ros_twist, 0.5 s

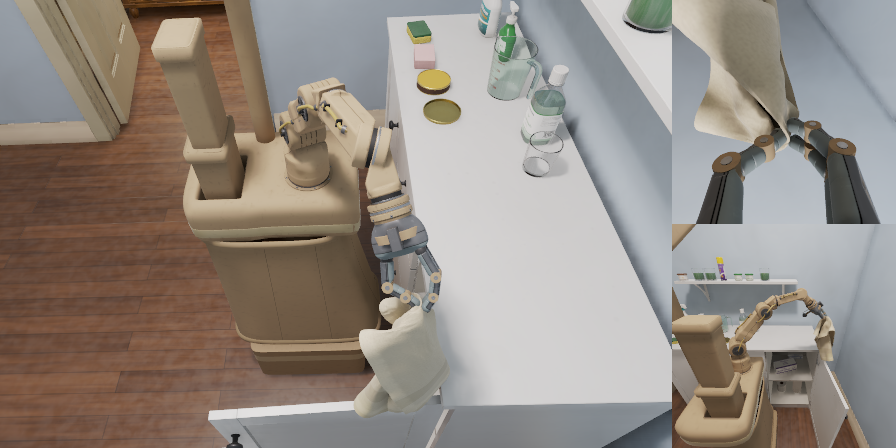R 251 -493 1160, 27 -71 -65, 94 4 34, 0, tips 0 -4 119, 10 9 122, -10 10 123. Camera 157 -805 1749, -3 61 -79, 100 -1 -4

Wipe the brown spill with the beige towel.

twist: {linear: {x: 0.118, y: 0.081, z: 0.009}, angular: {x: -0.18, y: 0.51, z: 0.74}}
gripper: {position: 0.000}
thumb: {thumb_x: 0.000, thumb_y: 0.000, thumb_z: 0.000}
index: {index_x: 0.000, index_y: -0.002, index_z: -0.001}
middle: {middle_x: 0.000, middle_y: 0.000, middle_z: 0.000}
